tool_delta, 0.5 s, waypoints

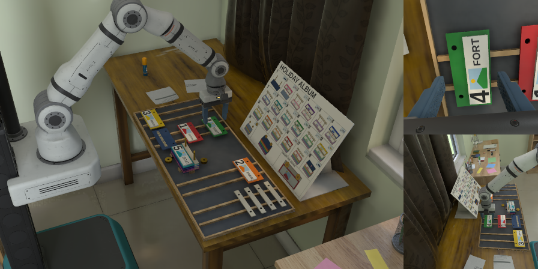R 57 1056 1499, -1 100 0, -92 -1 -39, 67. Camera 1112, 0 60 80, 100 -1 0

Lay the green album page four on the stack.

R499501528500500500500
